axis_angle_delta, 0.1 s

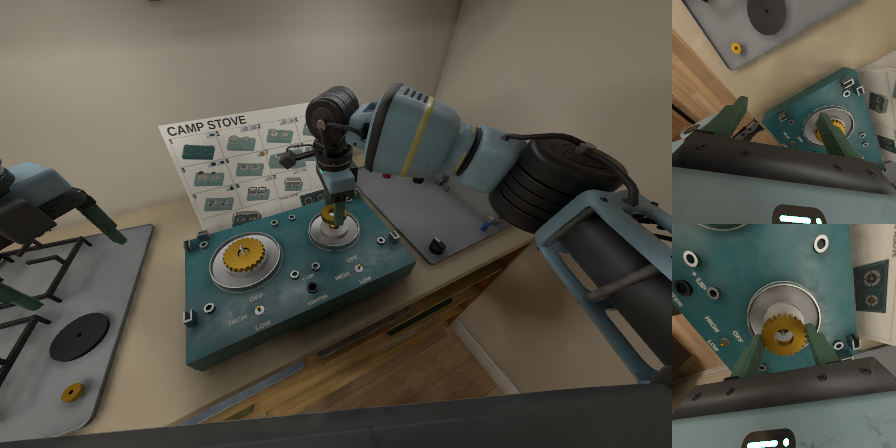R 550 -28 129, 0 0 -100, 97 23 0, 58. L 368 329 221, 0 0 -100, 91 -41 0, 96. Base. Head -4 46. Camera 175 -6 474, 69 -5 -72, -7 -100 0

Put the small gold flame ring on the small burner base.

right position: -0.1 -0.1 -1.6; rotation: -0.39 -0.92 0.05 0.2; gripper: 4.3
left position: 0.0 0.0 0.0
base: 0.0 0.0 0.0
